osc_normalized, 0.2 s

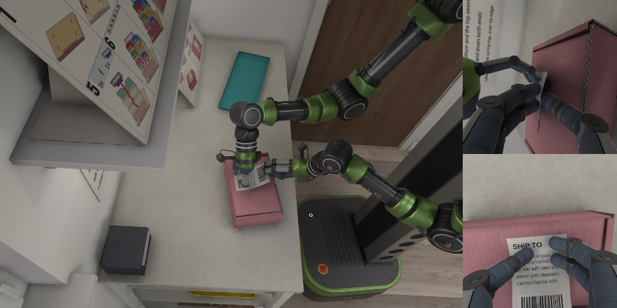R 577 -18 885, 4 0 -100, 8 -100 0, 19, tips 0 -16 143, 12 19 145, -12 20 145. L 496 -23 906, 87 -23 -43, -45 -4 -89, 0, tips 0 8 144, 12 -6 146, -12 -6 147. Base. Camera 711 508 1823, -10 -55 -83, -99 8 7

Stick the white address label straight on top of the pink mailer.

[0.000, 0.000, 0.000, 0.000, 0.000, 0.000, 0.71, 0.000, -0.017, 0.007, 0.000, 0.008, 0.005, 0.000, 0.010, 0.005, 0.000, 0.000, 0.000, 0.000, 0.000, 0.000, 0.95, 0.000, 0.010, 0.001, 0.000, -0.015, 0.002, 0.000, -0.015, 0.002, 0.000, 0.000, 0.000]
